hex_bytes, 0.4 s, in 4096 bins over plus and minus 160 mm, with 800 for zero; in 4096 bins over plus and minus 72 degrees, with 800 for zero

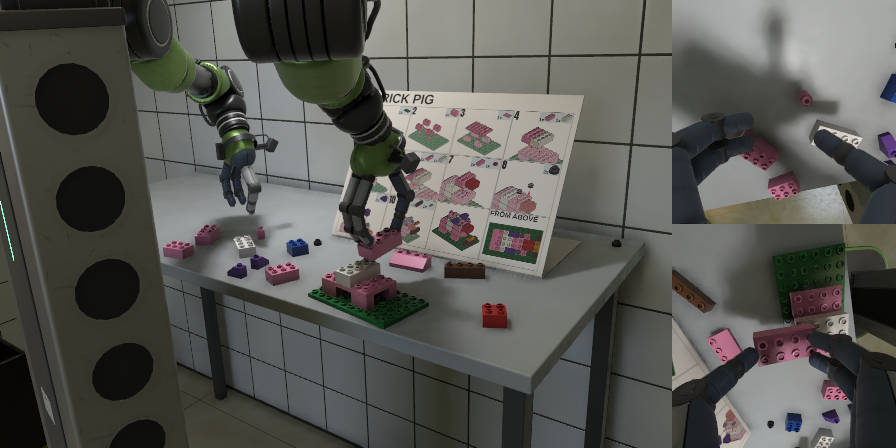R 49 303 887, -2 100 -3, -78 -4 -62, 48, tips 0 -33 144, 12 32 146, -12 32 146. L -200 335 1164, 0 100 0, 50 0 -87, 53, tips 0 36 133, 12 -35 134, -12 -34 134. Base. Camera 1138, -2 31 95, 100 6 0

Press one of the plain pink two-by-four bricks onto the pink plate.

66E9CE83473A80D7BDBC08007D880E800818803800819801800800800800800800949800800800800800800800800800800800800
